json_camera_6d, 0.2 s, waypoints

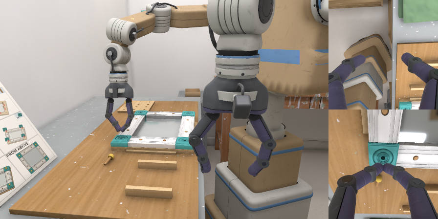R -144 59 767, 1 99 16, 99 1 -14, 0, tips 0 -8 146, 0 6 147. L 106 91 376, 3 95 31, -99 -2 14, 58, tips 0 38 146, 0 -37 146. Base. Camera 374, -3 -95 -30
{"right": {"position": [-0.144, 0.059, 0.767], "rotation": [0.143, -0.163, 0.976, 0.990, 0.009, -0.143], "gripper": 0.000, "thumb": [0.000, -0.008, 0.146], "index": [0.000, 0.006, 0.147]}, "left": {"position": [0.106, 0.091, 0.376], "rotation": [-0.140, 0.308, -0.941, -0.990, -0.019, 0.141], "gripper": 0.058, "thumb": [0.000, 0.038, 0.146], "index": [0.000, -0.037, 0.146]}, "base": [0.000, 0.000, 0.000]}

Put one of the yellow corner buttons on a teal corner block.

{"right": {"position": [-0.144, 0.067, 0.770], "rotation": [0.142, -0.162, 0.976, 0.990, 0.009, -0.142], "gripper": 0.000, "thumb": [0.000, -0.003, 0.144], "index": [0.000, -0.002, 0.144]}, "left": {"position": [0.106, 0.092, 0.376], "rotation": [-0.140, 0.307, -0.941, -0.990, -0.018, 0.141], "gripper": 0.058, "thumb": [0.000, 0.037, 0.146], "index": [0.000, -0.037, 0.146]}, "base": [0.000, 0.000, 0.000]}
